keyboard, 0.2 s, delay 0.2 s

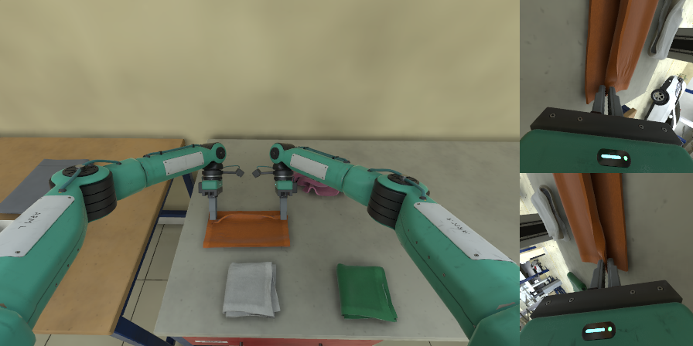R 79 661 438, 0 72 -69, -1 69 72, 6. L -156 658 436, 1 72 -69, 0 -69 -72, 7. Base. Head 0 46. Camera 1483, 0 72 69, 100 0 0

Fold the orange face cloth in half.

R> r1 w1 z15 L> r1 w1 z7
